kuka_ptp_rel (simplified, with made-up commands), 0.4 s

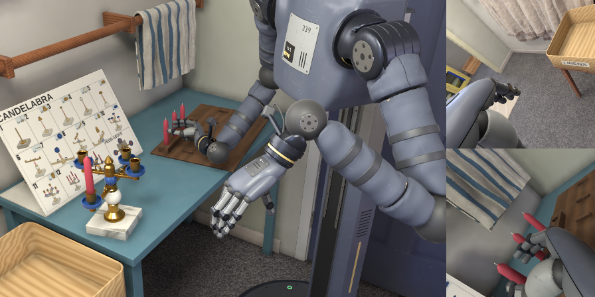R joints -24 27 -19 80 113 91 40, 262 -519 100, 77 -64 -3, -64 -77 0, 34, tips 15 22 125, 23 71 125, 6 72 126, -10 40 66, -22 39 60. L joints -5 41 3 144 32 -94 30, 387 278 313, 0 0 -100, -100 0 0, 96, tips 15 12 123, 21 -105 124, 4 -107 125, -13 -107 122, -28 -104 102. Torso joints 848. Base. Camera 735 935 882, -36 -79 -49, -91 40 3

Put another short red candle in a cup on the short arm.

R: PTP_REL {A1 2.08, A2 0.40, A3 0.72, A4 -1.77, A5 0.64, A6 -1.74, A7 -0.60}
